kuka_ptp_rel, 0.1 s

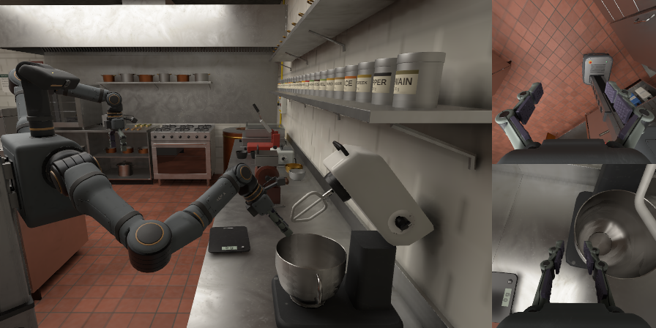R joints 12 64 104 38 -80 47, 556 -527 1115, 52 -38 -77, -59 -81 0, 36. L joints 3 142 114 140 -74 15, 402 336 1263, 0 0 -100, 0 -100 0, 106. Torso joints 803. Camera -146 -1065 1546, 68 69 -25, 71 -70 0

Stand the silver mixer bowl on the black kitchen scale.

R: PTP_REL {A1 0.45, A2 -1.15, A3 -0.90, A4 -0.86, A5 0.15, A6 -0.96}
